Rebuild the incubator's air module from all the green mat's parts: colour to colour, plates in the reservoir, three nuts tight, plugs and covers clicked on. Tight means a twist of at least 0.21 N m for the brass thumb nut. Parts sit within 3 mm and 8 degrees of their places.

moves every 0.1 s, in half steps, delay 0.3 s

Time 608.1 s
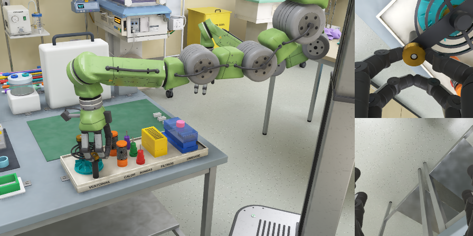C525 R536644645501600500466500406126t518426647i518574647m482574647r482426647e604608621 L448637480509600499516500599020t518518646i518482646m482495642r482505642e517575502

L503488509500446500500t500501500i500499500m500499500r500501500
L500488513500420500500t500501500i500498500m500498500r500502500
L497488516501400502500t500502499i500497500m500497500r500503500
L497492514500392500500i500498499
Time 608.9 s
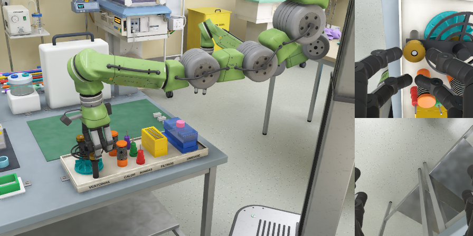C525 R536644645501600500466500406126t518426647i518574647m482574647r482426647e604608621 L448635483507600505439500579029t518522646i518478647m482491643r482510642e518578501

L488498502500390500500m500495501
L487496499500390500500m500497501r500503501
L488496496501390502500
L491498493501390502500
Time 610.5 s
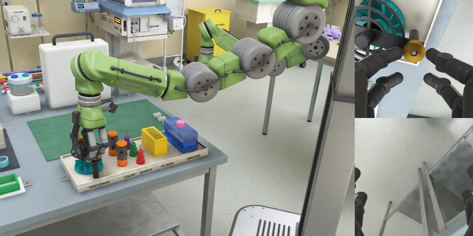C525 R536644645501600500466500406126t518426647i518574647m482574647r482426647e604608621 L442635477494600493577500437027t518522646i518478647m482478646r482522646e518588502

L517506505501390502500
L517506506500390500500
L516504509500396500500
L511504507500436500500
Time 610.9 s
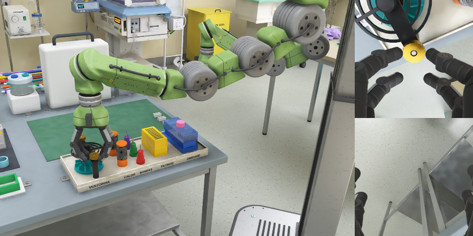C525 R536644645501600500466500406126t518426647i518574647m482574647r482426647e604608621 L445636476501600491599500516027t518522646i518478647m482478646r482522646e518588502

L505498502500478500500
hold
hold
L501498502500506500500t500498500i500503500m500503500r500498500
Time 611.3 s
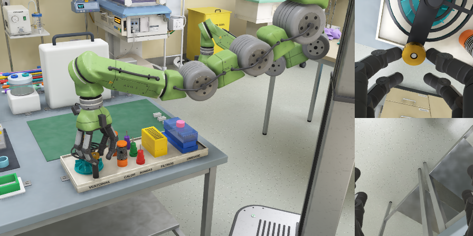C525 R536644645501600500466500406126t518426647i518574647m482574647r482426647e604608621 L448637477507600494566500575027t518522646i518478647m482478646r482522646e517587502

L501498502501512502500t500495500i500506500m500505500r500495500
L500498500501530502500
L497498497498554501500t500501500i500500499m500504500r500495500
L494498496498580501500t500484493i500525488m500522490r500479490
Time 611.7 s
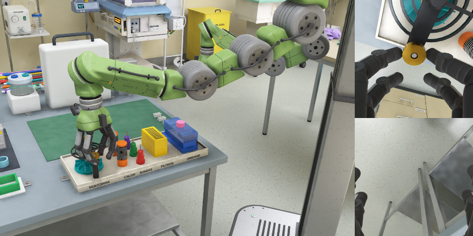C525 R536644645501600500466500406126t518426647i518574647m482574647r482426647e604608621 L447637477507600494566500575027t518521646i518479647m482479647r482521646e517587502

L490498497500600500500t500469483i500543473m500539475r500461475
L489498498500608500500t500464478i500549465m500543467r500458468
L487496500500610500500t500467480i500546468m500531476r500469477
L489494504498610501500t500466481i500546470m500531479r500470479
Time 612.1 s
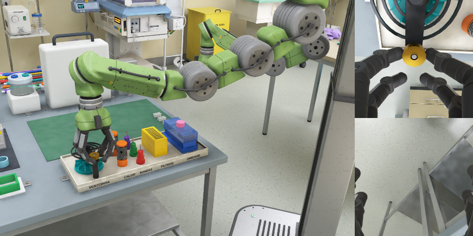C525 R536644645501600500466500406126t518426647i518574647m482574647r482426647e604608621 L446637476503600492590501544022t518519646i518481646m482487645r482513645e517588502

L488494509498610501500t500467482m500530480r500470480
L489496510500610500500t500468482i500546470
L492496514500610500500i500545471r500471480
L495496515498610501500t500469483i500543473m500528481r500472481
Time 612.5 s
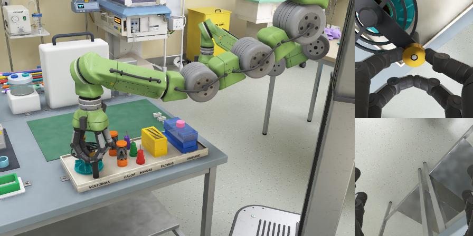C525 R536644645501600500466500406126t518426647i518574647m482574647r482426647e604608621 L443638476497600492593500464019t518517645i518482646m482495641r482505640e518588502

L497496516500610500500t500470484i500542475m500527482r500473483
L502496516500610500500t500471485i500541476m500526483r500474484
L504496516500610500500i500540476r500475484
L506496517500610500500t500472486i500540477m500525484
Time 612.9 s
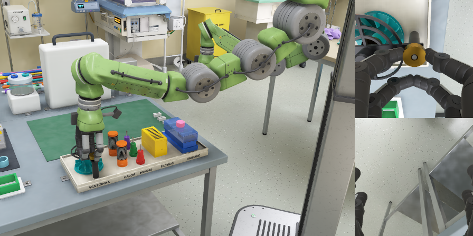C525 R536644644501600500466500406126t518426647i518574647m482574647r482426647e604608621 L440638479491600496535500406019t519518646i518483646m482495641r482505641e519589502

L510496515498610501500i500539477m500524485r500476485e497496499
L514496514498610501500t499473486i500539478e497496499
L515496512500610500500t499473487i500538479m500523486r500477486e495490498
L516496509500612500500e493488498
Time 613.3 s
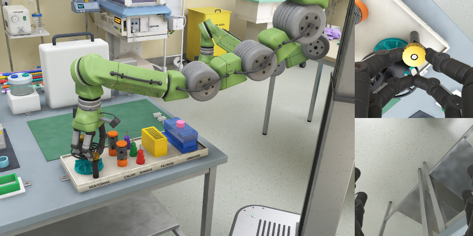C525 R536644645501600500466500406126t518426647i518574647m482574647r482426647e604608621 L440638482492600504454500411019t519518646i518483646m482495641r482505641e519587501

L517496506498612501500
L518496502498610501500
L517496500500602500500t500474488i500537480m500522487r500479487
L511496500500564500500
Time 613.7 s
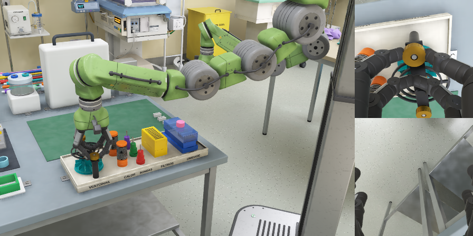C525 R536644644501600500466500406126t518426647i518574647m482574647r482426647e604608621 L443638484497600509403500475019t518518646i518482646m482495642r482505641e518586501

L505496502498522501500t500475488i500536481m500521488r500480488
L503496503498504501500t500476489i500535482m500520489r500481489
Lt500478490i500533483m500518490r500482490
Lt500475487i500538479m500522486r500478487
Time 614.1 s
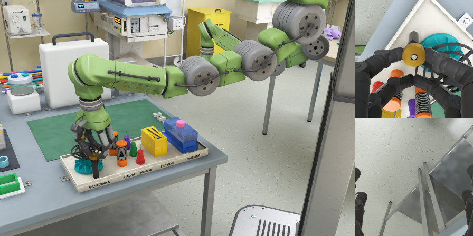C525 R536644645501600500466500406126t518426647i518574647m482574647r482426647e604608621 L446638484503600508409500542019t518517646i518482646m482495642r482505641e518583501

Lt500465479i500549465m500534474r500467475
L503496503500502500500t500464477i500550463m500535472r500466473
L505496502500516500500t500463477i500551462m500536471r500465472
L507494502502530499500
L508494499502534499500
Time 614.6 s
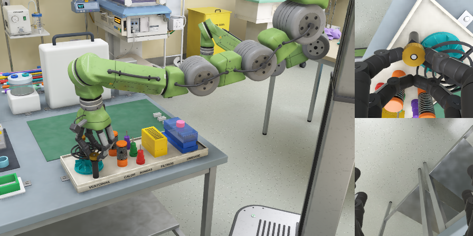C525 R536644645501600500466500406126t518426647i518574647m482574647r482426647e604608621 L446638484504600507410500544019t519517646i518482646m482495642r482505641e518583501

L508494499500536500500
L506494500499538503500
L506496500499536503500
L506494500500536500500
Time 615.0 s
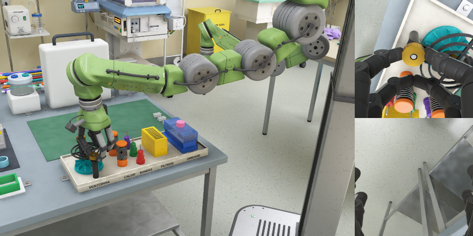C525 R536644644501600500466500406126t518426647i518574647m482574647r482426647e604608621 L447638484506600508421500562018t519517646i518482646m482496641r482505641e517582501

L506494498500536500500
L506496498501536502500
L506494498501538502500
L506494498498538501500
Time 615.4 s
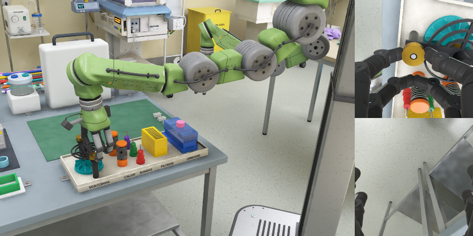C525 R536644644501600500466500406126t518426647i518574647m482574647r482426647e604608621 L448638483508600506441500581018t520516646i518482646m482496641r482505641e517580501

L503496497498538501500t498464477i501552462
L503494497501538502500i501552462
L504494499501536502500i502552462
L502496499500522500500i502552461
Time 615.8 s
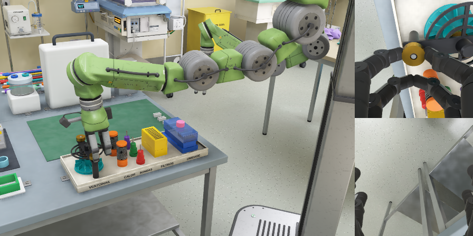C525 R536644645501600500466500406126t518426647i518574647m482574647r482426647e604608621 L448638482509600503465500594018t520516645i518482646m482496641r482505641e517579502

Li502552462
Li502552462
Li502552462
L503494501501504502500t498471485i502543475m500529481r500472481
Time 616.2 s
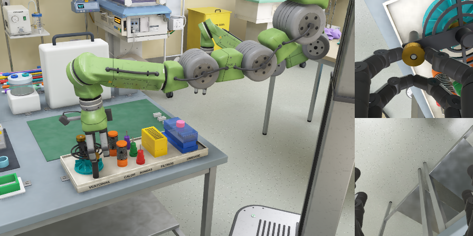C525 R536644644501600500466500406126t518426647i518574647m482574647r482426647e604608621 L448638481509600502483500599019t520516645i518482646m482496641r482505641e517578502

Lt499490496i501517494m500511495r500489495
L501492502t500501500i500500501m500500501r500500501
Lt500501500i500499500m500499500r500501500
Lt500502499i500499499m500499499r500501499
L503494501t500502500i500499499m500499499r500501499
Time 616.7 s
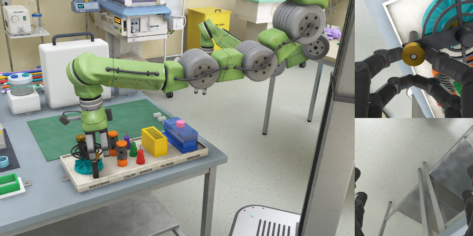C525 R536644645501600500466500406126t518426647i518574647m482574647r482426647e604608621 L448638481509600502484500599019t520517646i518481647m482495642r482505642e517578502

L503494501t500506500i500497499m500493501r500507501
L504484500t499512501i500490499m500482503r500518503
L505470502t499516501i500484499m500475504r500525504
L507452502t499518501i500482500m500473503r500527503
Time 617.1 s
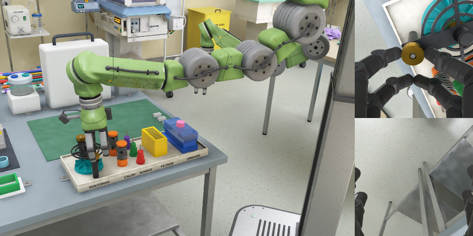C525 R536644645501600500466500406126t518426647i518574647m482574647r482426647e604608621 L448637481509600502485500599026t520519645i518477647m482493642r482507642e517578502

L512438504t499514500m500479501r500521502
L528428507t500507500m500487500
L543428512
L552438515r500503500
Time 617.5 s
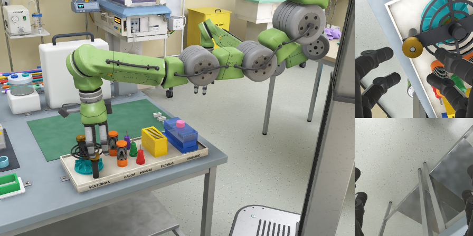C525 R536644645501600500466500406126t518426647i518574647m482574647r482426647e604608621 L448631481508600502485500599055t519535647i518464646m482471646r482530646e517575502

Re498502501 L555454516e543472514
L547470512
L533480509
L517492506
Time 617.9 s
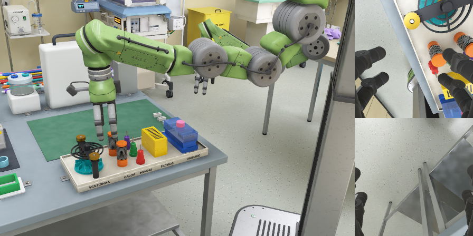C525 R536644645501600500466500406126t518426647i518574647m482574647r482426647e604608621 L456616483508600502485500599069t519543647i518457647m482458646r482542647e524570503

hold
hold
hold
L504498500
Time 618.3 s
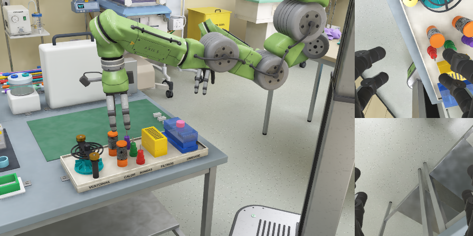C525 R536644645501600500466500406126t518426647i518574647m482574647r482426647e604608622 L463611485508600502485500599069t519543647i518457647m482458646r482543647e530567505

hold
hold
hold
hold
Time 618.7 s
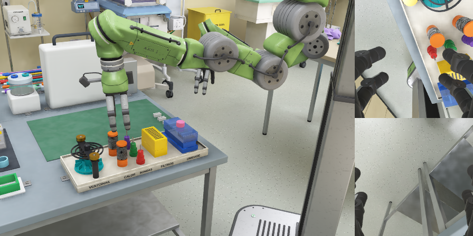C525 R536644645501600500466500406126t518426647i518574647m482574647r482426647e604608622 L463612485509600502485500599069t519543647i518457647m482458646r482543647e530567505

hold
hold
hold
hold
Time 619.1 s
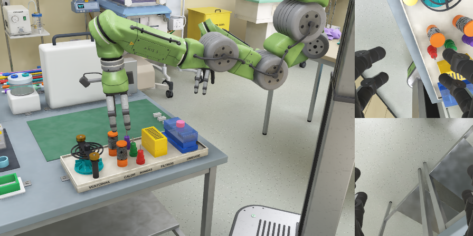C525 R536644645501600500466500406126t518426647i518574647m482574647r482426647e604608622 L463612485509600502485500599069t519543647i518457647m482458646r482543647e530567505

hold
hold
hold
hold
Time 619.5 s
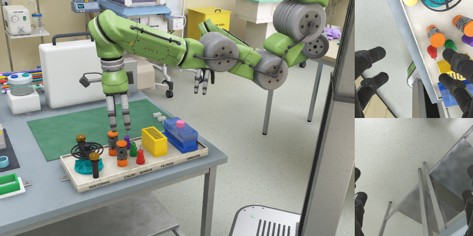C525 R536644645501600500466500406126t518426647i518574647m482574647r482426647e604608622 L463612485509600502485500599069t519543647i518457647m482458646r482543647e530567505

done
